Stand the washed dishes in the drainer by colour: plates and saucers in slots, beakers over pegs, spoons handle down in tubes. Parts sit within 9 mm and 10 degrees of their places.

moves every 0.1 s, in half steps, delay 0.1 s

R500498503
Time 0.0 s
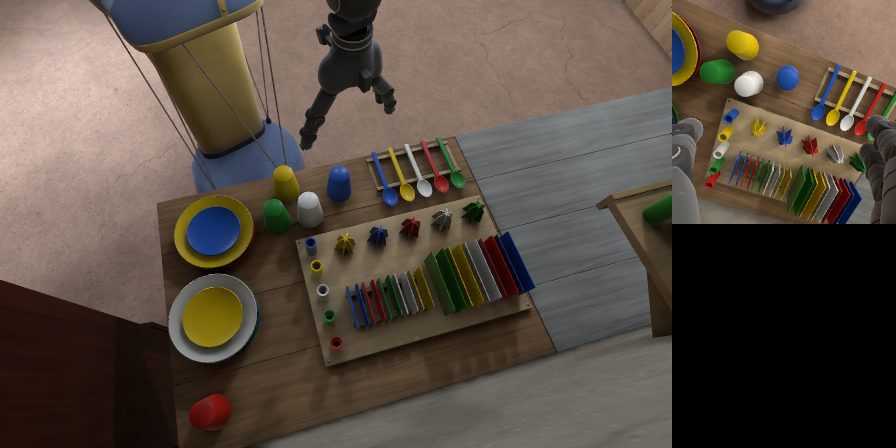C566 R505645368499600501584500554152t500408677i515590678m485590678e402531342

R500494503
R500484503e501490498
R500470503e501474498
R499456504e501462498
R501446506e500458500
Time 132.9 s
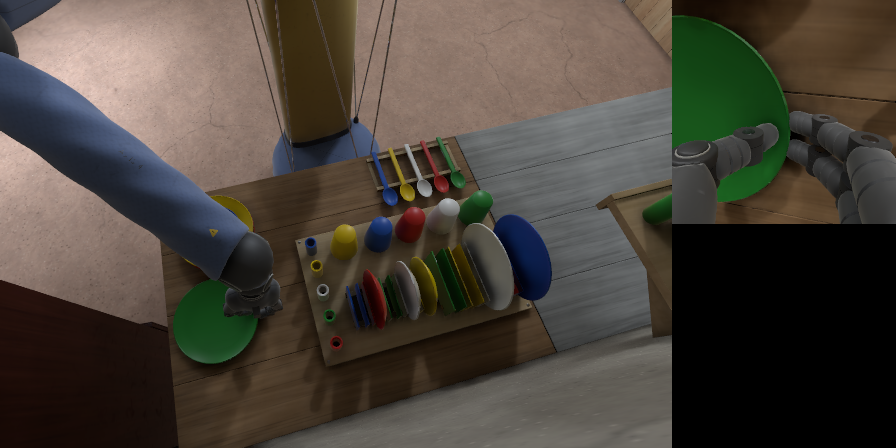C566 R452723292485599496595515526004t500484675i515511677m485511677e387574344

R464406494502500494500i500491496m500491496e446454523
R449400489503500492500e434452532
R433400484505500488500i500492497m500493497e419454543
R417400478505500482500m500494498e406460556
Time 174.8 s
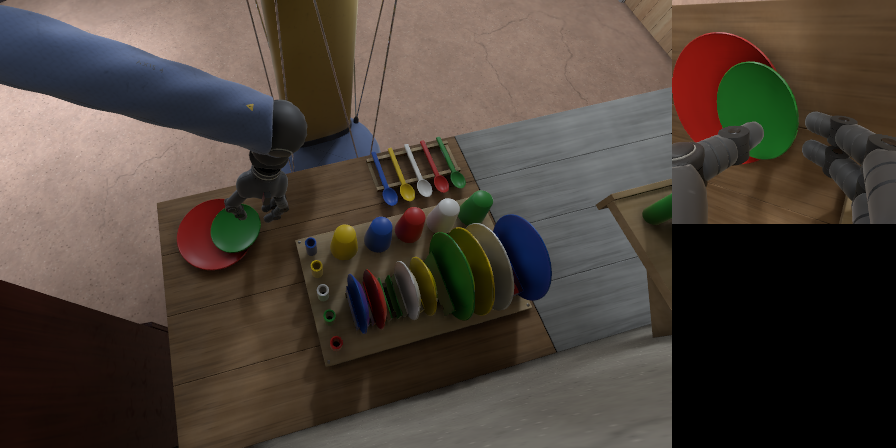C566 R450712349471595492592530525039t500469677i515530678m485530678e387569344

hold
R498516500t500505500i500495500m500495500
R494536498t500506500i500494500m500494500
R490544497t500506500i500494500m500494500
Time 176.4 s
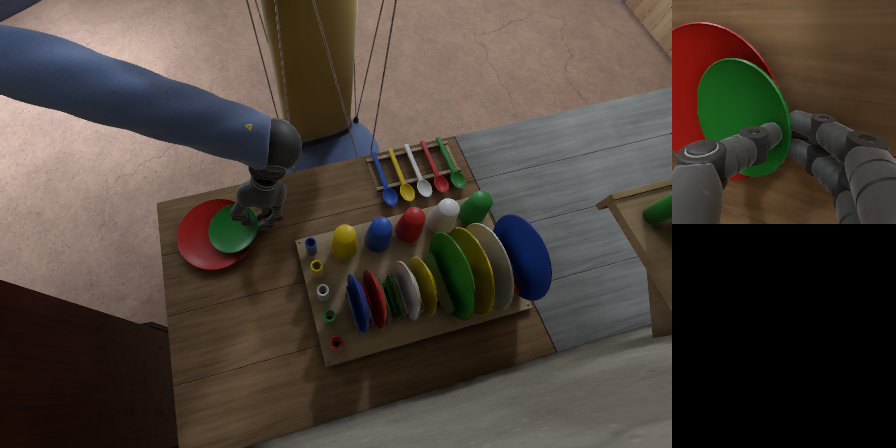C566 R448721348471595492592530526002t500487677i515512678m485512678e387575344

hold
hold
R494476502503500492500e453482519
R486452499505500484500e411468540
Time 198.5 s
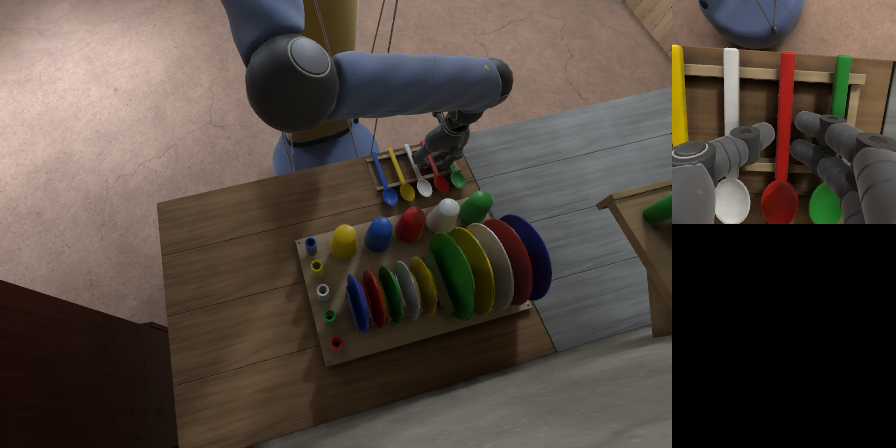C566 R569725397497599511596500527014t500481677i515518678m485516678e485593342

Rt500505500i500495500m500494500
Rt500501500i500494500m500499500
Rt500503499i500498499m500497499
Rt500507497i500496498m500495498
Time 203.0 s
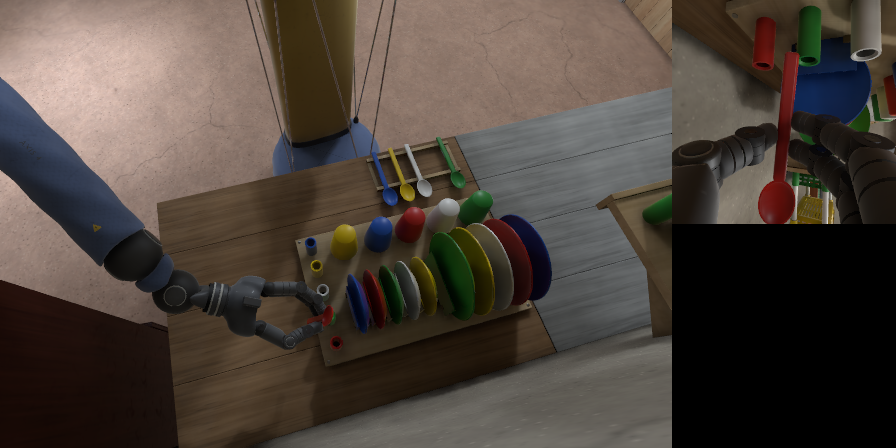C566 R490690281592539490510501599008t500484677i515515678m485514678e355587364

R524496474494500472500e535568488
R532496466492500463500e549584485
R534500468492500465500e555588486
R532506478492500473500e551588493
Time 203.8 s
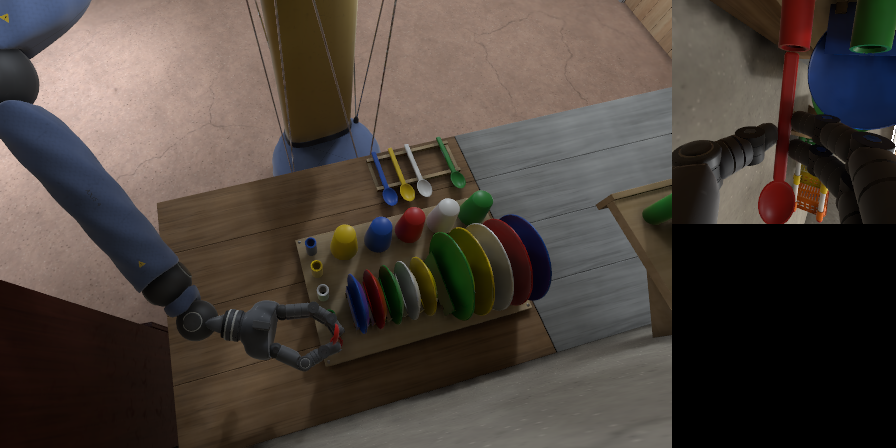C566 R499693273599511490509504599008t500484677i515515678m485514678e368609361

R502510502
hold
hold
hold
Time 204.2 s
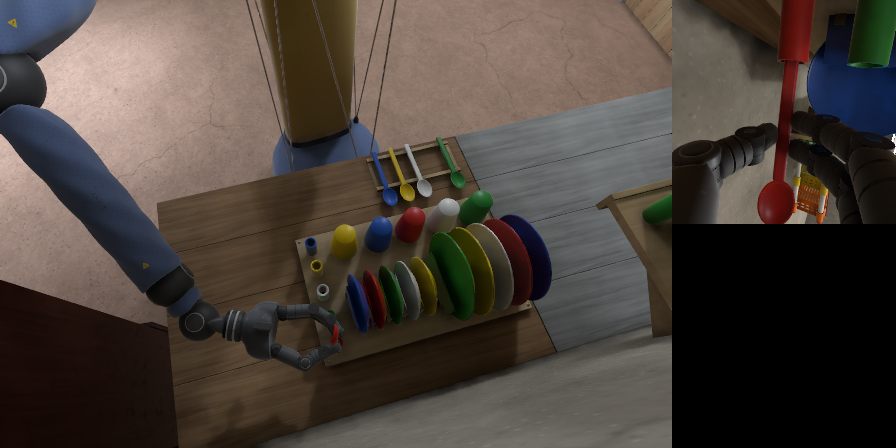C566 R499695273599510490510504599008t500484677i515515678m485514678e369611361

hold
hold
hold
R502494502
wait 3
R500520504
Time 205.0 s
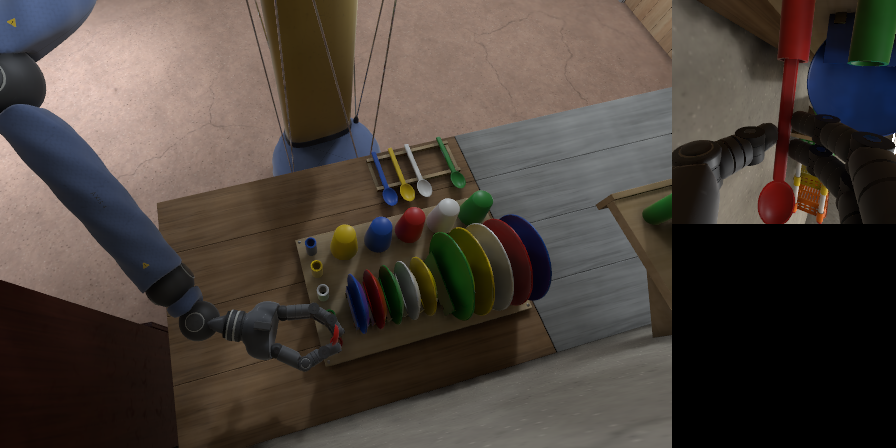C566 R499695273599510490510504599008t500484677i515515678m485514678e369611361

R500544504
R502550504
R502536500
R502518502
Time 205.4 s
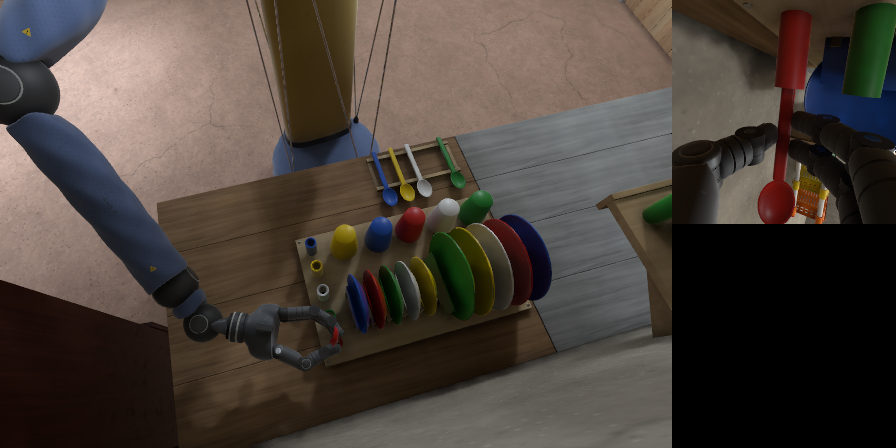C566 R499703273599510490509504599008t500484677i515515678m485514678e373617362

hold
hold
R500496504
Rt500507497i500494498m500494498
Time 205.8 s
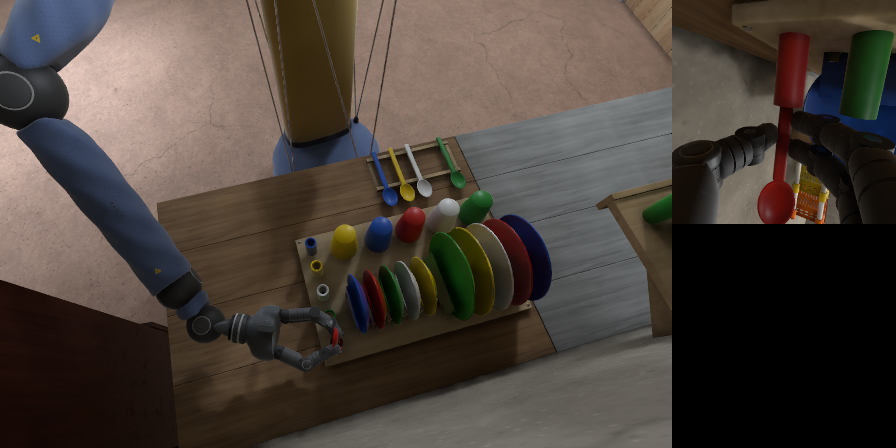C566 R499705273599510490510504599008t500484677i515515678m485514678e373618362

Rt500503499i500498499m500498499
Rt500499500i500501500m500501500
Rt500498500i500502500m500502500
Rt500497500i500503500m500503500
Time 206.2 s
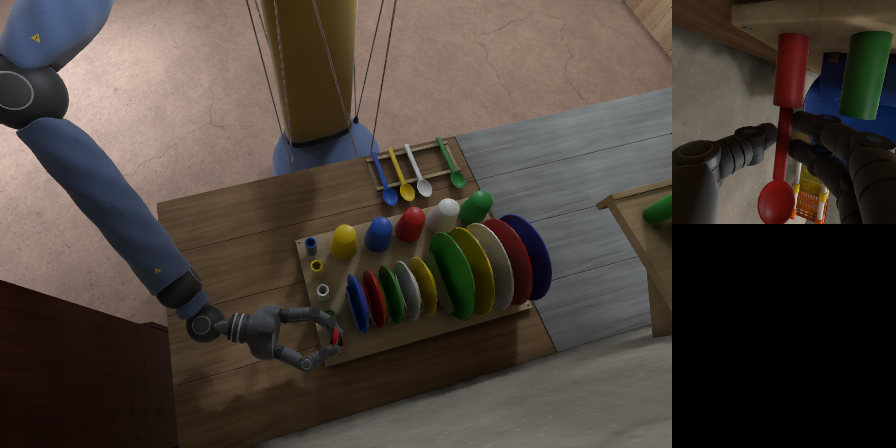C566 R499705273599510490510504599011t500482677i515517678m485515679e373618362

Rt500496500i500504500m500504500
R502496502t500489500i500511500m500512500
hold
hold
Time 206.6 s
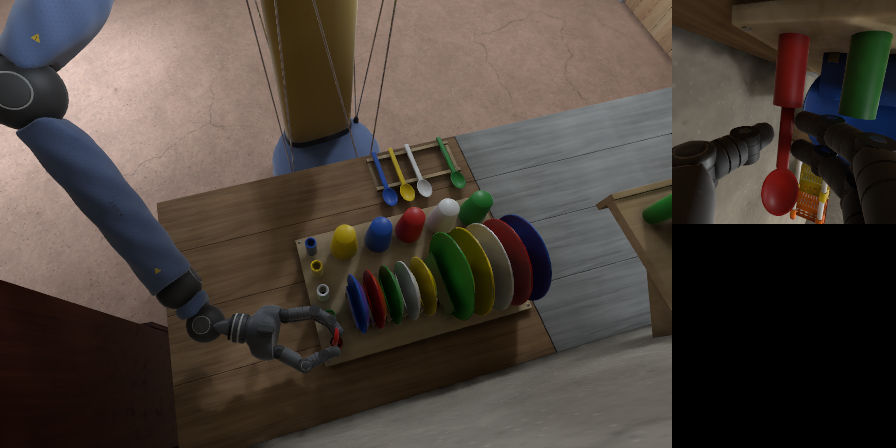C566 R499705273599510490510504599025t500475677i515524678m485522678e373618362

hold
hold
hold
R496494504
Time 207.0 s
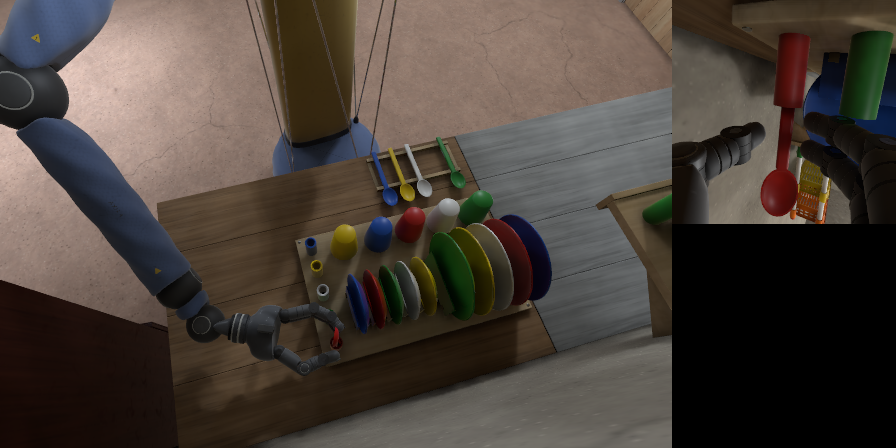C566 R499705273599510490510504599035t500470677i515528678m485528679e373618362

R474486506
R449474509
R443440518
R454410529502502502500e433426518
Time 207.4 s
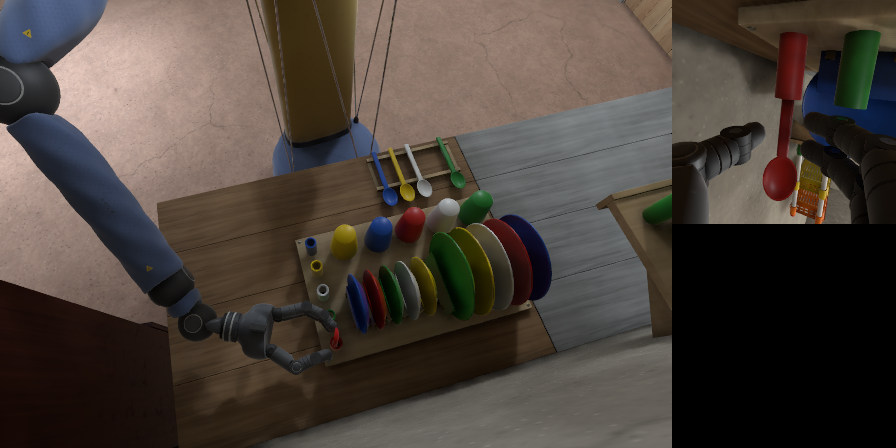C566 R492702274599511490510504599035t500470677i515528678m485528679e365613365

R490402553507506509500
R527412580515510515500
R555432604521514521500
R568452615526518526500
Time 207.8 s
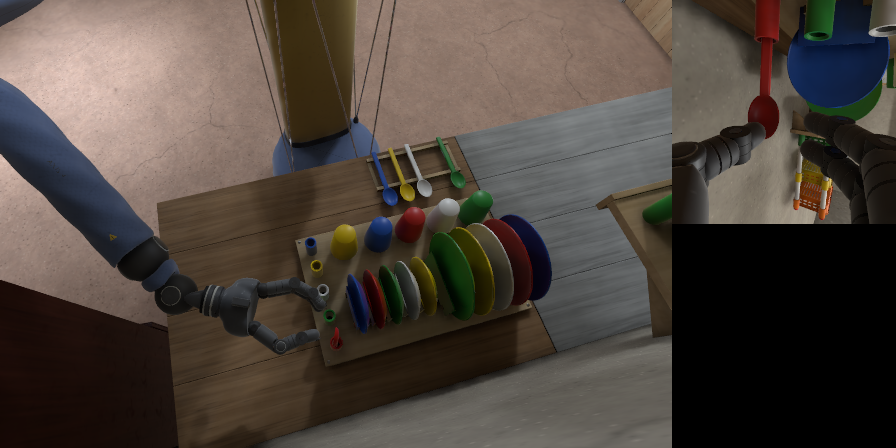C566 R491684286597518484517498599035t500470677i515528678m485528678e349593370

R578474620530522530500e475446510
R582486620532522534500
R584494616534524534500
R583500610534524534500e545474457
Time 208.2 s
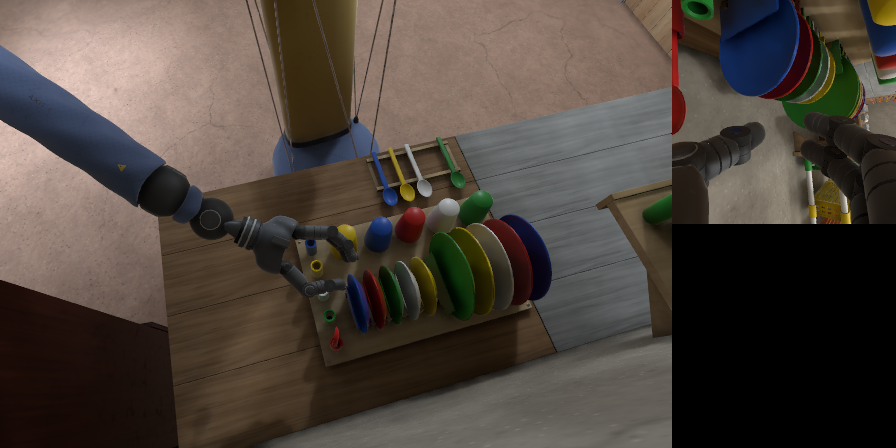C566 R507680310587543475535482592035t500470677i515528678m485528679e348584370

R581504606534524534500
R582506600534526536500
R576510591532524534500
R569510581528522530500
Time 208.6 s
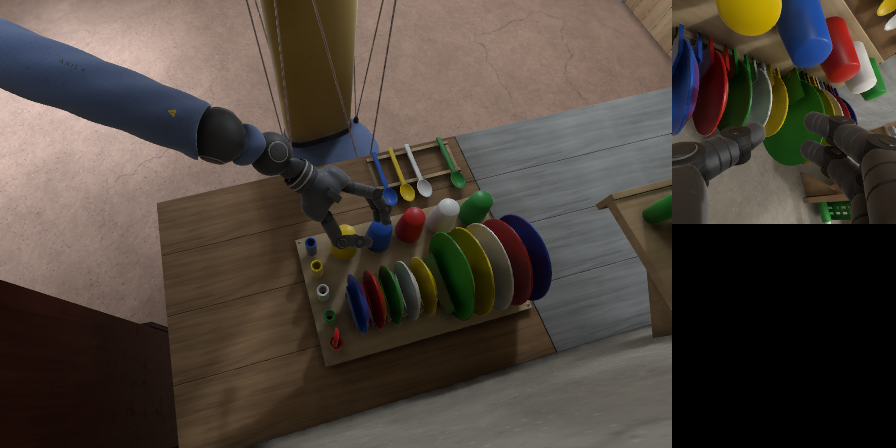C566 R523682332568569474557473577035t500470677i515528678m485528679e366580355

R563512574528520528500
R564512570526520526500e637500435
R564514568526518526500e640510443
R564518570526518526500e652502448
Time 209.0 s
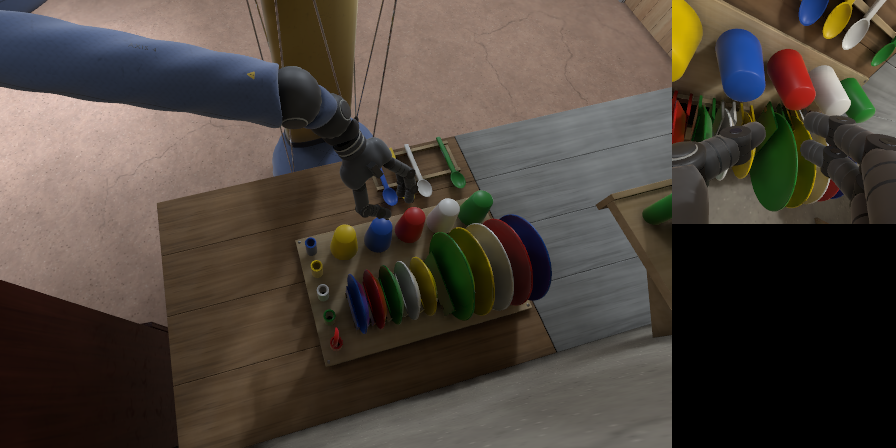C566 R536686347550584480573472562035t500470677i515528678m485528679e393579342

R565520572526520526500
R569522575524520526500
R573526579524518526500
R575530583526518526500
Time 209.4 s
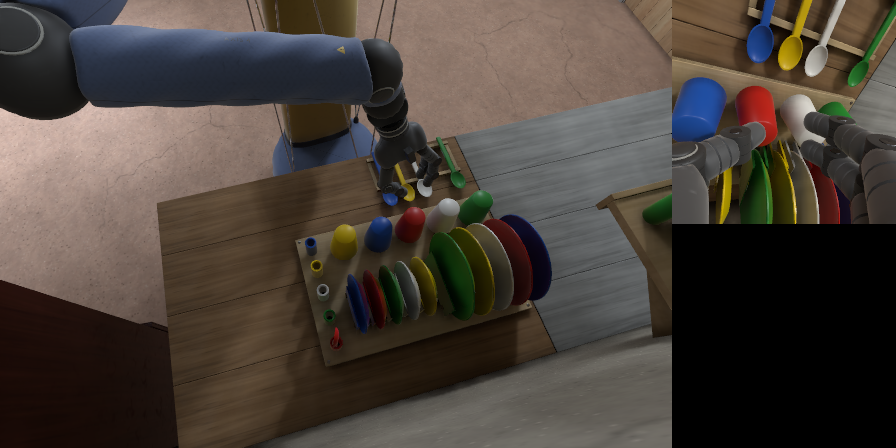C566 R548691363532594490585476547035t500470677i515528678m485528679e428579334

R576534587526518526500e661516497
R582538594524518524500e664524509
R586544598521516521500
R582550598513510513500
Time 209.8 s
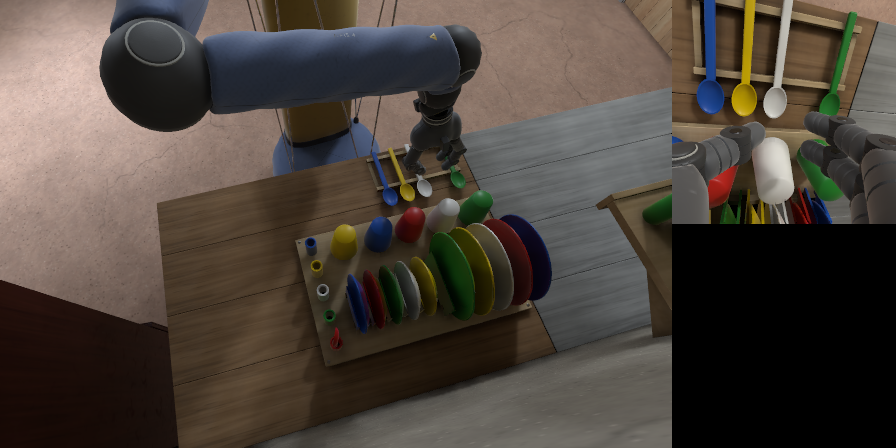C566 R564699381514599504594485531035t500470677i515528678m485528679e462584335

R572550587506504506500
R552546564
R532536538
R513518517
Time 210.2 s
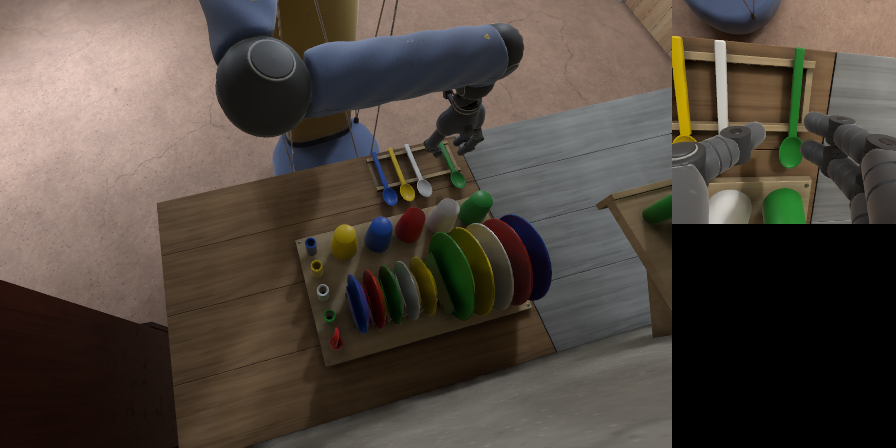C566 R577709397509599508595489528035t500470677i515528678m485528679e479594340

hold
hold
hold
hold
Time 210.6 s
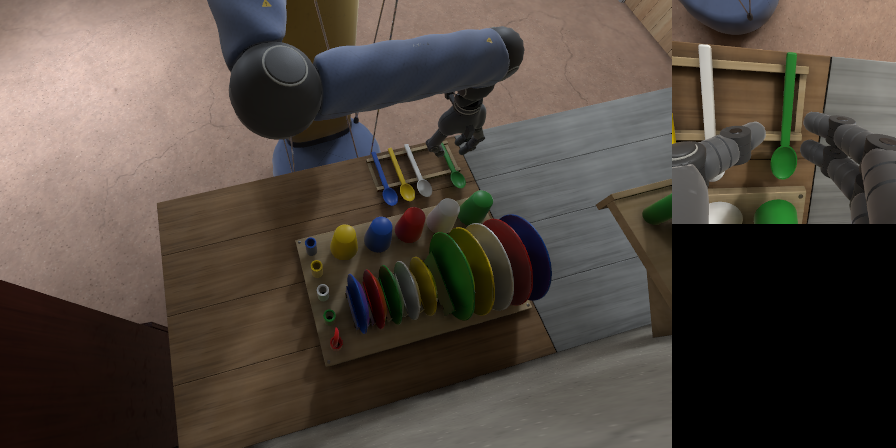C566 R578711398510599507595488528035t500470677i515528678m485528679e479594341

hold
R502500502
R500502502
hold
hold
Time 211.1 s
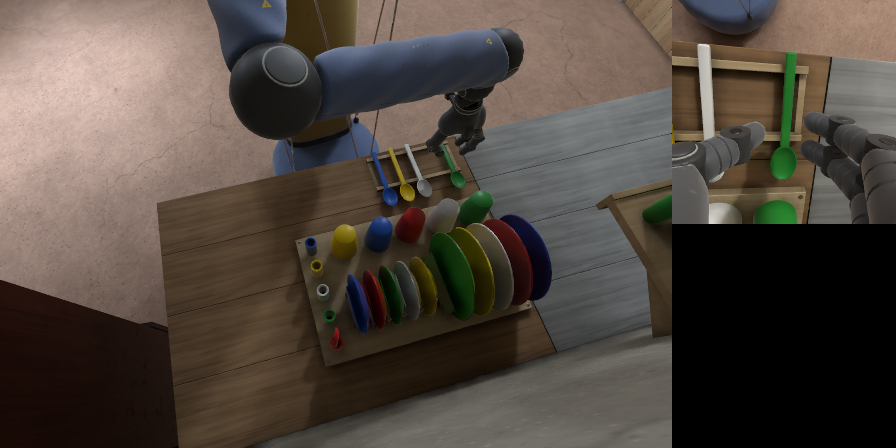C566 R578711398510599507595488528035t500470677i515528678m485528679e479595341

hold
R506518506t500506500i500494500m500494500e508508505
R511538511500502500500
R511548513t500506500i500494500m500494500
R509548509t500506500i500494500m500494500
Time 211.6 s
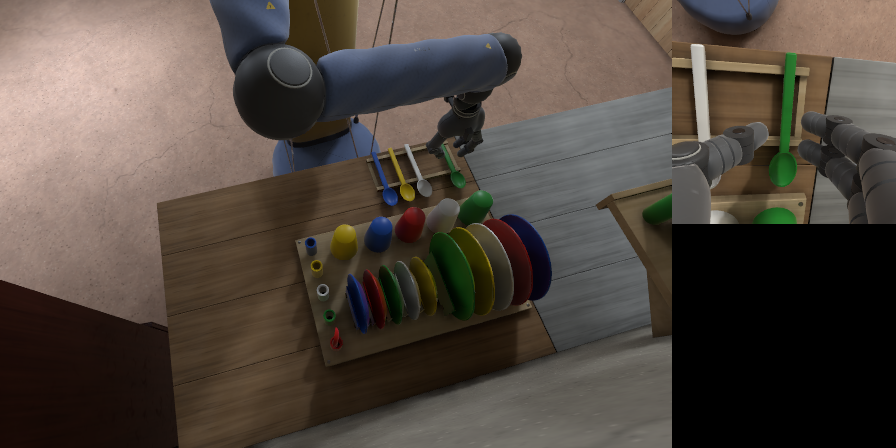C566 R579716399510599508596488527025t500475677i515524678m485523679e481599342

R506544506t500506500i500494500m500494500
R504538506t500506500i500494500m500494500
R504520504t500506500i500494500m500494500
Rt500506500i500494500m500494500
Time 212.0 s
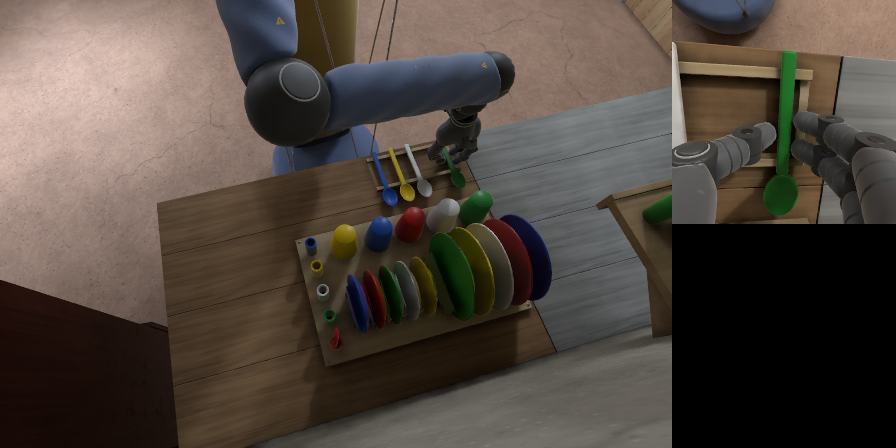C566 R581725400510599508596488527012t500482677i515517679m485516678e482604344

Rt500501499i500498499m500499500
Rt500505498i500496498m500497499
Rt500508496i500494497m500495497
Rt500511495i500492497m500493497
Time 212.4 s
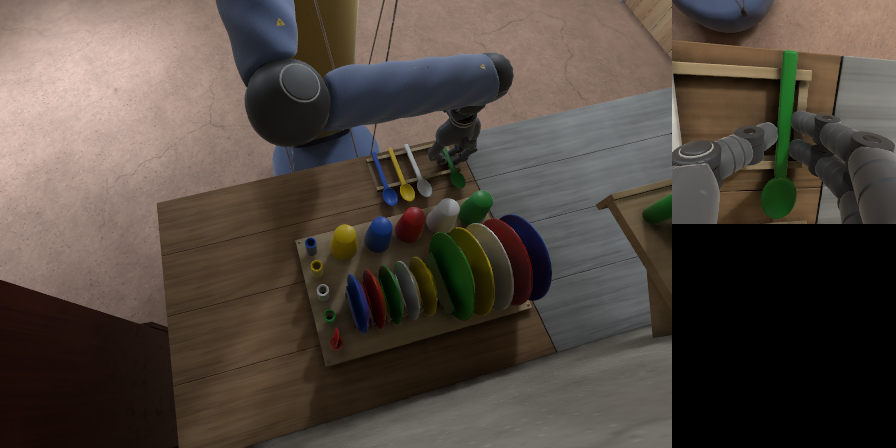C566 R581725400511599507595488527009t500483677i515515678m485515678e482604344

Rt500510496
Rm500492498
hold
hold
R500478502
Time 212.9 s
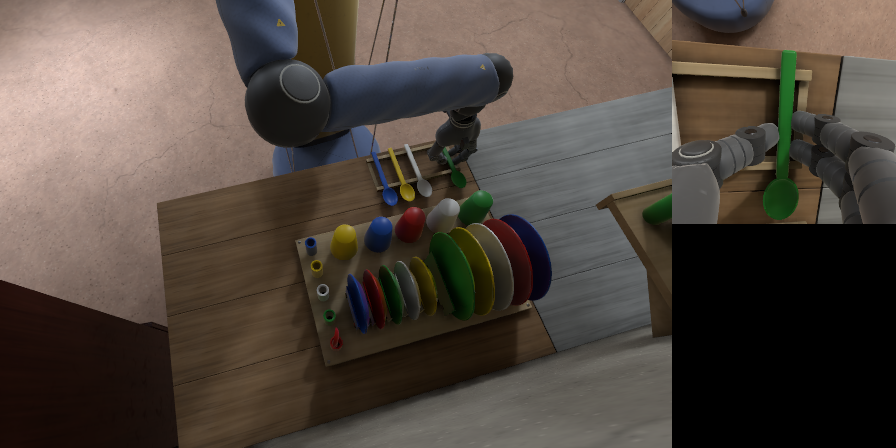C566 R581725400511599507595488527008t500484676i515515678m485515677e482604344

R498452500e499466490
R492426493e489448483
R477416482498500500500e471442478
R450414463492494493500e432438469
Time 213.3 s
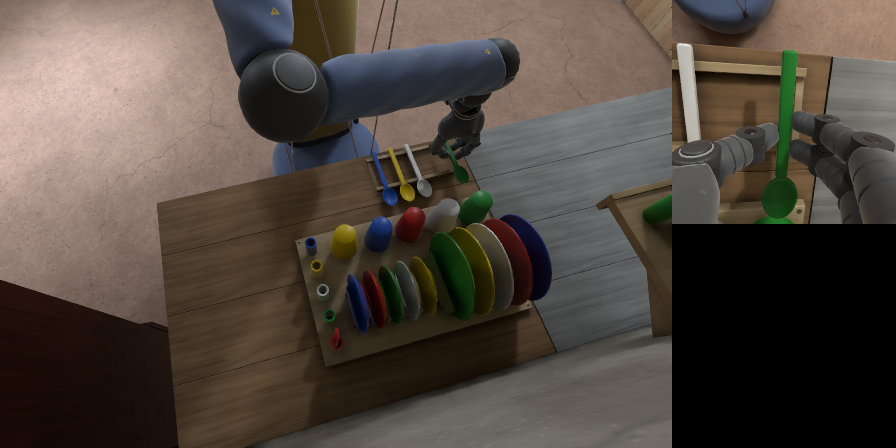C566 R578712398511599507596488527008t500484676i515515678m485515678e479595341

R428418441487486487500e392438465
R414430430483482483500e364442467
R412442430479480481500e351450474
R418452434477478480500e353448482
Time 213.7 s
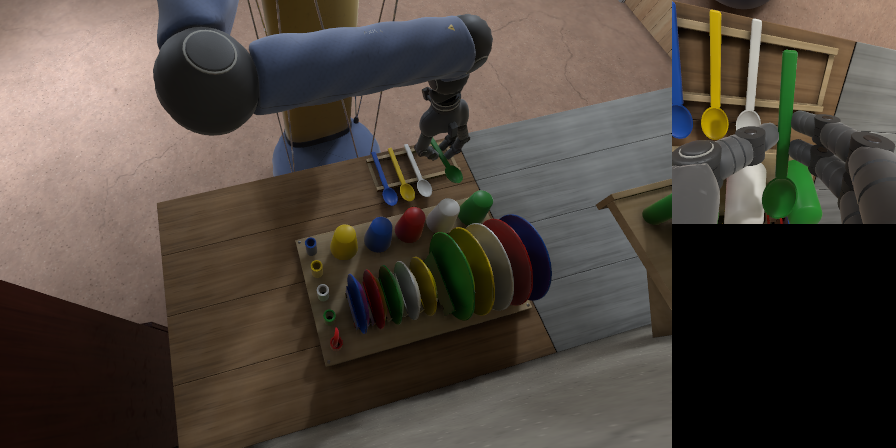C566 R562698384523597497590480540008t500484676i515515678m485515678e453582334

R426458437479478481500e350458494
R430464441479480481500e341480505
R433470445479480481500e335498515
R435474448479480481500
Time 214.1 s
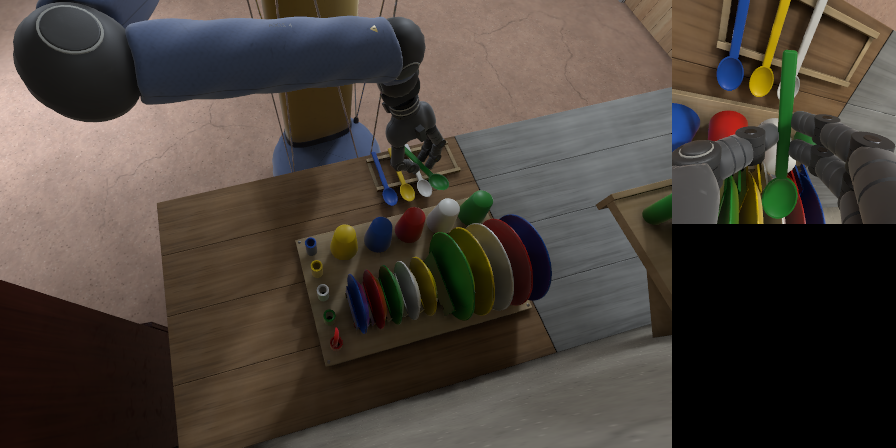C566 R547690371538592487579475557008t500484676i515515678m485515678e422576334

R437476448479482481500
R437478448481482481500
R441480448481480481500e334520561
R441482446479480481500e341518570
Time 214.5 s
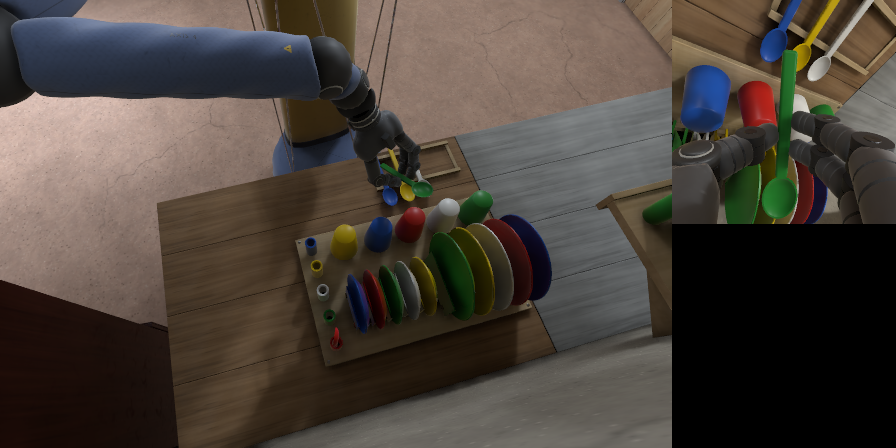C566 R534685359552583482566474571008t500484676i515515678m485515678e388580344

R439482446479480479500e344520582
R436482442479478479500e350520590
R432484437478476476500e361516595
R423486425474474472500e367512601
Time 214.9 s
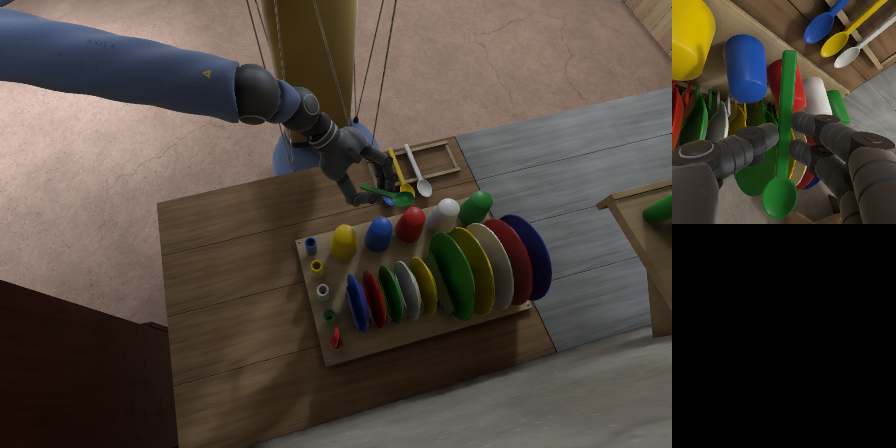C566 R521682346567571480550477584008t500484676i515515678m485515678e359582360

R412486410470472470500e381504600
R406488400470470468500
R407494398472470470500
R411504394474474472500
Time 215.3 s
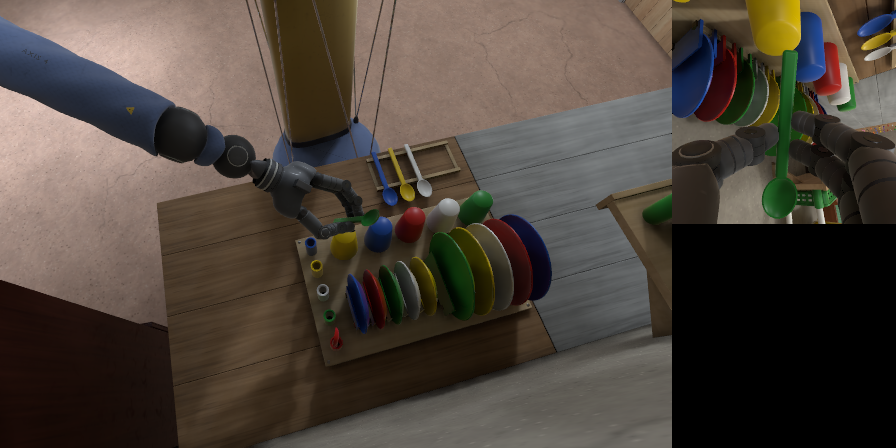C566 R502679326584551483527487595008t500484676i515515678m485515678e340583378

R419514392476476474500e489516515
R431530393479480479500e513524491
R447540398485486485500e532530472
R469546424493492491500
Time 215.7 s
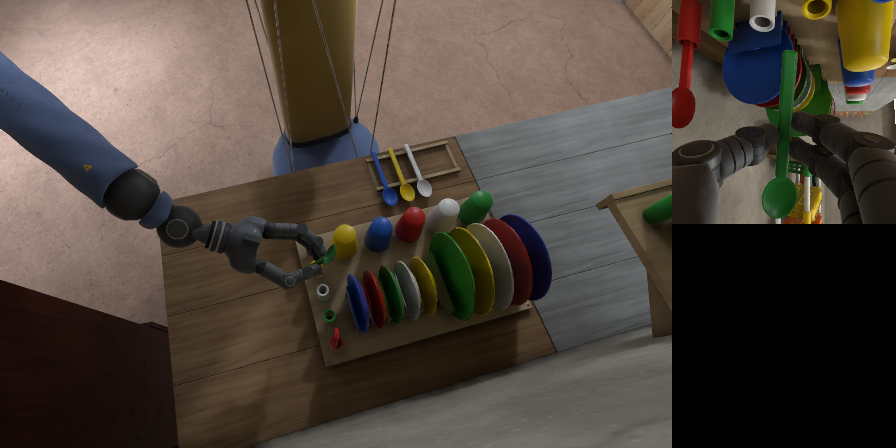C566 R487684303593535490511499599008t500484676i515515678m485515678e341587377

R489540451496498496500
R499524478
hold
R502496502
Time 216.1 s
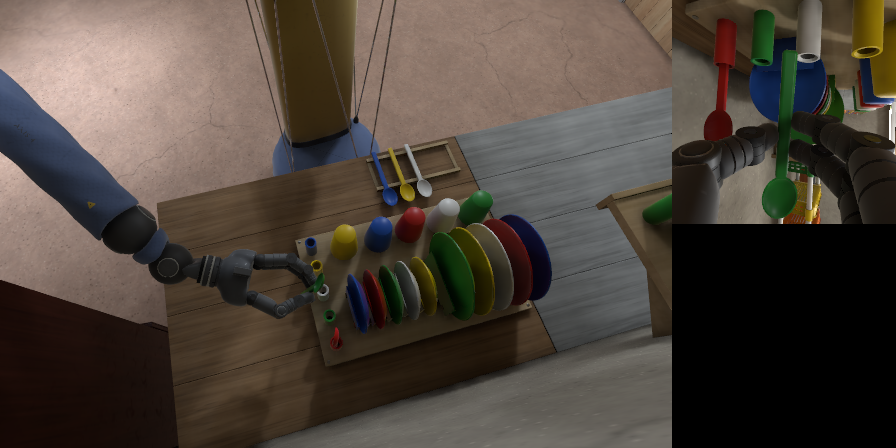C566 R485690296594533491510500600008t500484676i515515678m485515678e345591374

hold
hold
hold
hold
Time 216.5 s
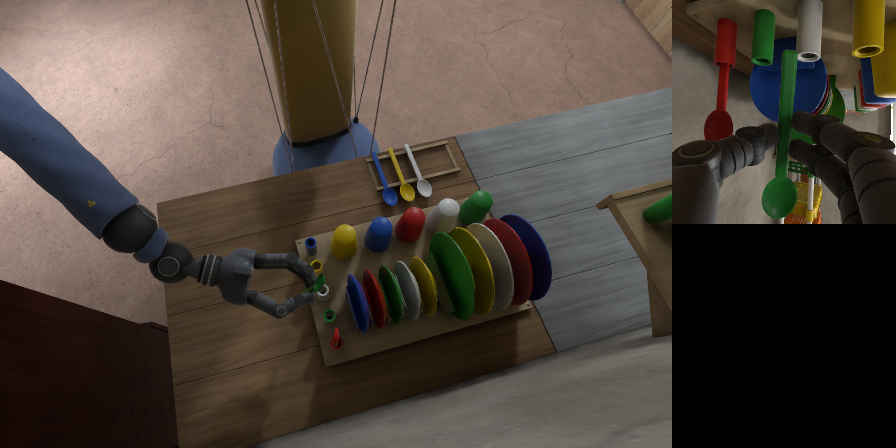C566 R486690296594533491510500599008t500484676i515515678m485515678e345591374

R502496502
R502496502
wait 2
R508496495499500492500
R517496483497500482500
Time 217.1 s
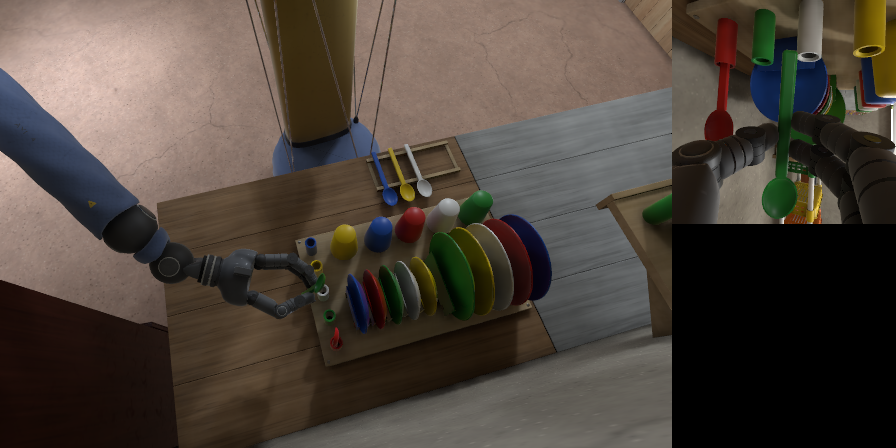C566 R486690296594533491510500599008t500484676i515515678m485515678e345592374

R528496472496500470500
R534496464495502462500
R536502468494502464500
R534506478496502472500
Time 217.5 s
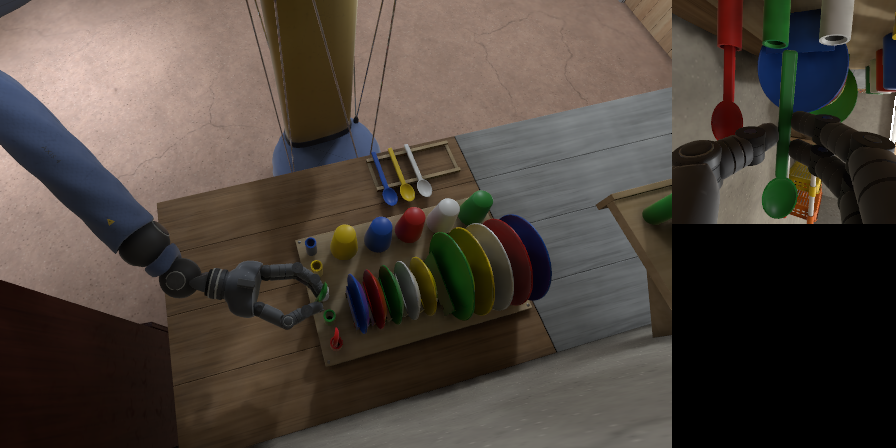C566 R492689289599512490510500600008t500484676i515515678m485515678e354607371

R521512489497502482500
R508518499
R502520502
R502518504
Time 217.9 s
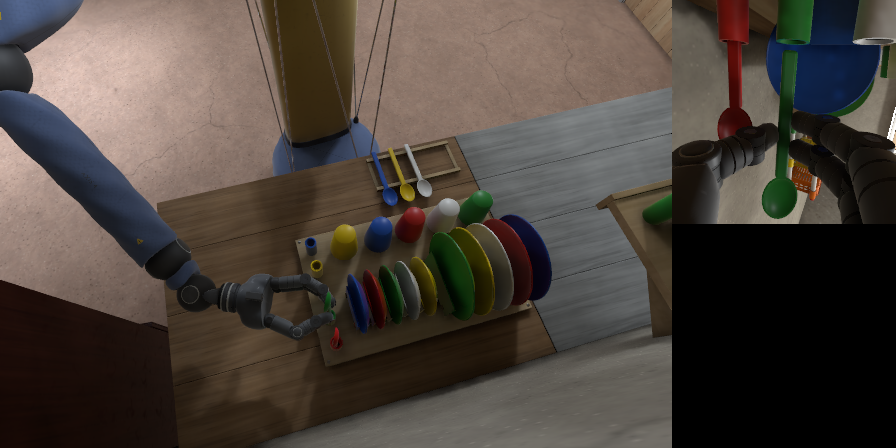C566 R495693287599501490510501599008t500484676i515515678m485515678e359616371

R502510502
R502502502
hold
hold
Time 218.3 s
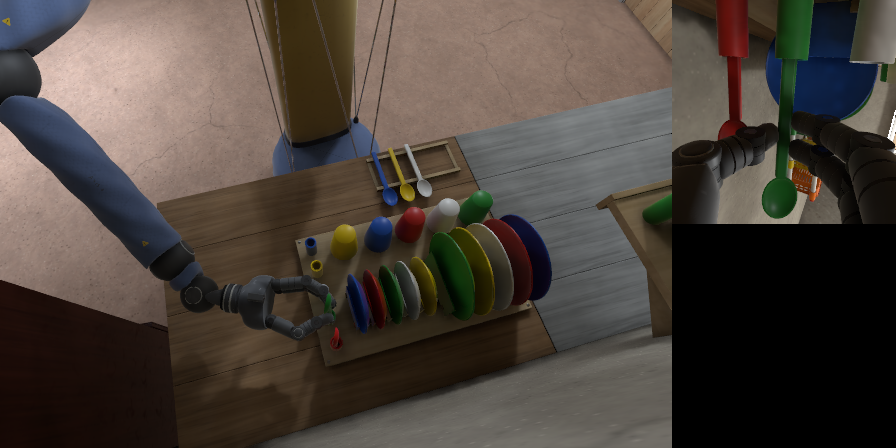C566 R495695287599501490510501599008t500484676i515515678m485515678e360617371

hold
hold
hold
R502494504
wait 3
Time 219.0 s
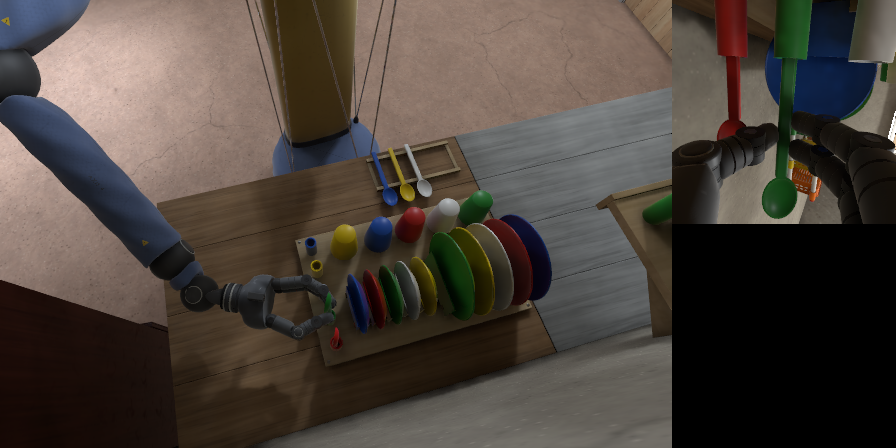C566 R495695287599501489511501599008t500484676i515515678m485515678e359617371

R500520502
R500544502
R502550502
R502538502e526530496
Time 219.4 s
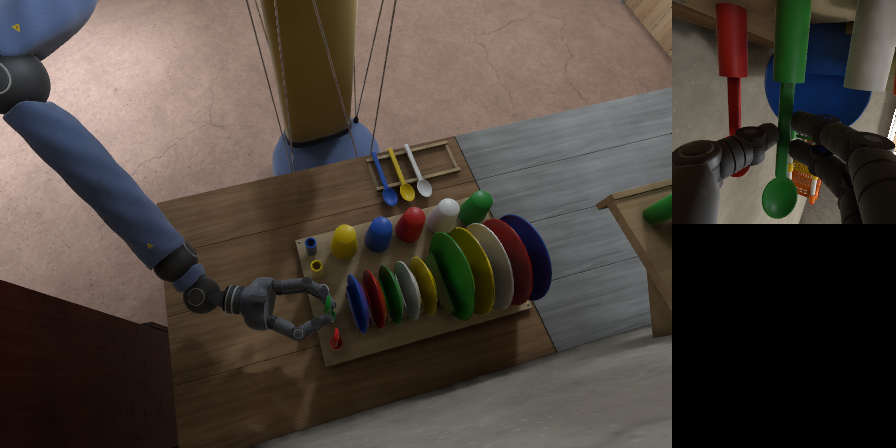C566 R495702287599501490510500599008t500484676i515515678m485515678e363622371

R500520502e518518495
Re510510499
Rm500492497
hold
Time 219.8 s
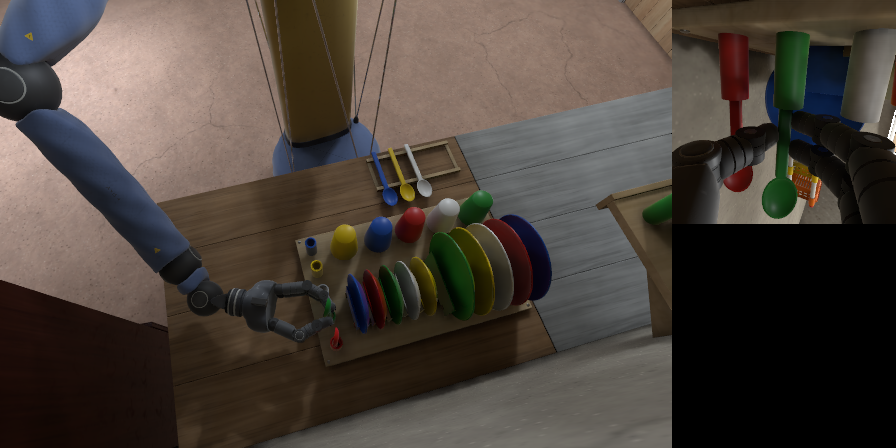C566 R495705287599501490510501599008t500484676i515515678m485515678e364623370

Rt500507497i500494498m500494497
Rt500502499i500498499m500498499
Rt500499500i500501500m500501500
Rt500498500i500502500m500502500
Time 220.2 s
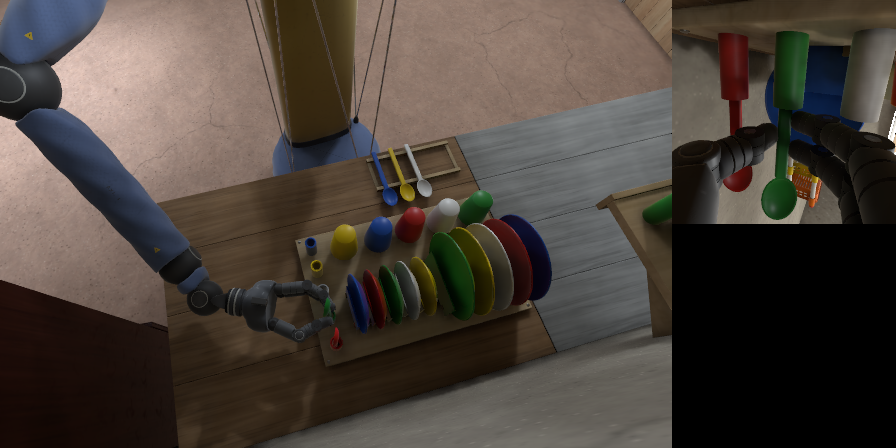C566 R495705287599501490510501599010t500483677i515516678m485515678e364623370

Rt500497500i500504500m500504500
Rt500496500i500504500m500505500
Rt500489500i500511500m500511501
hold
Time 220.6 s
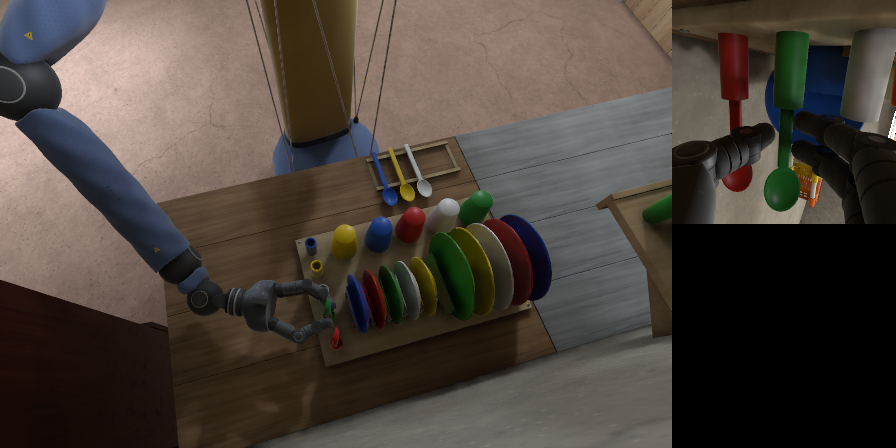C566 R495705287599501489510501599021t500477677i515521678m485521678e364623370

Rm500507500
hold
R498496504
R476490506
